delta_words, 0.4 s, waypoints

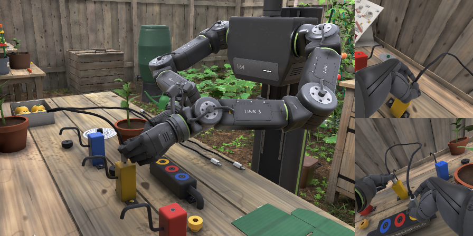R -42 306 722, 10 48 -87, -99 9 -6, 3, tips 15 28 90, 15 49 91, 5 38 52, -9 37 47, -18 35 43. L -117 271 611, -89 41 18, 21 0 98, 0, tips 15 -29 91, 16 -45 93, 5 -36 62, -8 -34 56, -18 -33 50. Base. Camera 391, 1 31 95, 100 -2 0

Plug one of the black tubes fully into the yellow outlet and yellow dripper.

R right 0 close 3t500510496i502490494m500499500r500500500l500499500 L left 1 down 14 away 1 tipaway 0t503478485i505519484m500500497r500500497l501500498 B500500500
